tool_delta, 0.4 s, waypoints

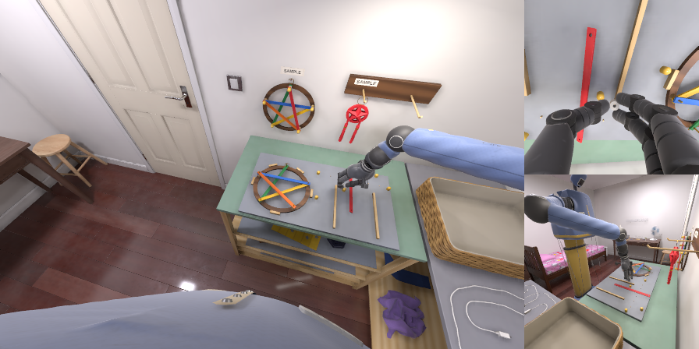R 410 796 574, -13 97 20, -98 -16 11, 6, tips 0 -15 177, 15 16 178, -15 12 178. Base. Camera 886, 0 78 62, 100 1 0

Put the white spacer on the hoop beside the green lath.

R520455498478515517499t500500500i500500500m500500500
